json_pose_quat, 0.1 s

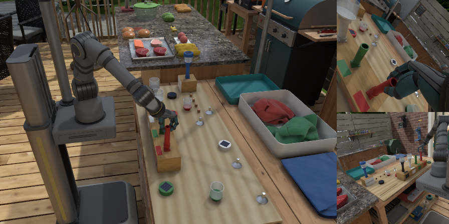R 389 -281 198, -3 2 -100, 97 26 -2, 15, tips 12 24 104, 20 51 105, 5 52 104. Base. Camera 220 -1162 872, 16 82 -55, 98 -19 0
{"arm": {"position": [0.389, -0.281, 0.198], "rotation": [0.017, -0.610, -0.792, 0.002], "gripper": 0.015, "thumb": [0.012, 0.024, 0.104], "index": [0.020, 0.051, 0.105], "middle": [0.005, 0.052, 0.104]}, "base": [0.000, 0.000, 0.000]}

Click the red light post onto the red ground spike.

{"arm": {"position": [0.387, -0.282, 0.186], "rotation": [0.006, -0.610, -0.792, -0.017], "gripper": 0.000, "thumb": [0.015, 0.045, 0.096], "index": [0.018, 0.037, 0.100], "middle": [0.005, 0.044, 0.101]}}
